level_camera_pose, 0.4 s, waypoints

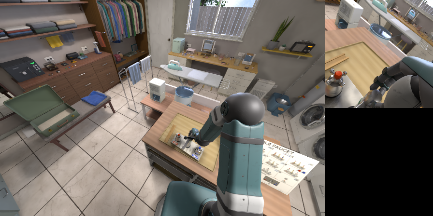R 219 768 428, -17 98 6, 32 0 95, 19, tips 13 30 124, 25 63 125, 7 65 125. Base. Camera 941, 0 71 70, 100 0 0
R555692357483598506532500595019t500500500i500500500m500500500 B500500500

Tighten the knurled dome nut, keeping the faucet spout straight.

R555692357481598507534500594025t499496500i500504500m500504501
